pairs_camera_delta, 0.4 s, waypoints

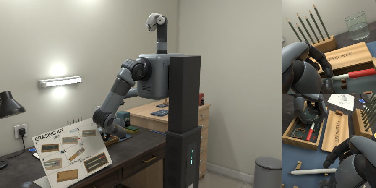R -207 248 2070, 30 96 2, -78 25 -57, 13, tips 16 26 124, 25 67 125, 6 44 75, -13 40 67. L -266 311 1905, -18 84 50, 91 34 -24, 0, tips 17 -37 108, 24 -52 110, 6 -45 63, -14 -43 56. Base. Camera 696, 0 -98 -19

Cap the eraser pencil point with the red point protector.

R: position x=+0 y=+0 z=+0 thumb thumb_x=+0 thumb_y=+0 thumb_z=+0 index index_x=+0 index_y=+0 index_z=+0 middle middle_x=+0 middle_y=+0 middle_z=+0 ring ring_x=+0 ring_y=+0 ring_z=+0 | L: position x=+2 y=+5 z=+4 rotation rx=-0.2 ry=+0.0 rz=+0.0 thumb thumb_x=+8 thumb_y=-22 thumb_z=-11 index index_x=-1 index_y=+24 index_z=-26 middle middle_x=+0 middle_y=+0 middle_z=+0 ring ring_x=+0 ring_y=+0 ring_z=+0 | base forward=+0 left=+0 turn_left=+0.0
